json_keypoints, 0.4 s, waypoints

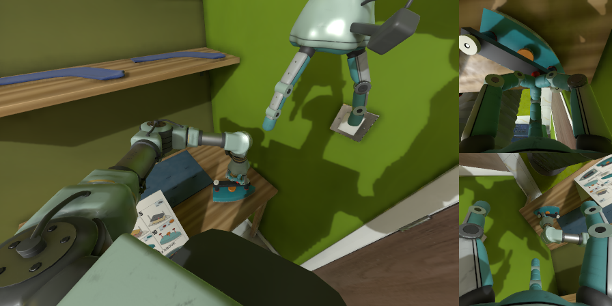R 383 25 586, 0 0 -100, 0 100 0, 142, tips 0 -82 147, 71 41 147, -71 41 147. L 507 182 118, 0 0 -100, 100 -2 0, 0, tips 0 8 133, 6 -4 134, -7 -4 134. Base. Camera 100 36 719, 65 30 -70, 42 -91 0
{"right": {"points": [383.0, 25.0, 706.4, 382.7, -56.1, 586.5, 382.9, 106.0, 586.3], "thumb": [0.0, -81.8, 146.7], "index": [70.7, 40.8, 146.7], "middle": [-70.7, 40.8, 146.7]}, "left": {"points": [507.6, 181.5, 238.1, 517.5, 181.3, 118.1, 497.5, 181.8, 118.1], "thumb": [0.0, 7.6, 133.3], "index": [6.4, -4.1, 133.5], "middle": [-7.0, -3.7, 133.6]}, "base": [0.0, 0.0, 0.000]}

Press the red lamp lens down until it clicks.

{"right": {"points": [382.7, 24.9, 706.5, 382.5, -56.2, 586.5, 382.7, 105.9, 586.4]}, "left": {"points": [506.7, 181.4, 229.1, 516.6, 181.2, 109.1, 496.6, 181.7, 109.1], "thumb": [0.0, 3.7, 131.6], "index": [1.7, -1.0, 130.9], "middle": [-1.9, -0.8, 130.9]}, "base": [0.0, 0.1, 0.000]}
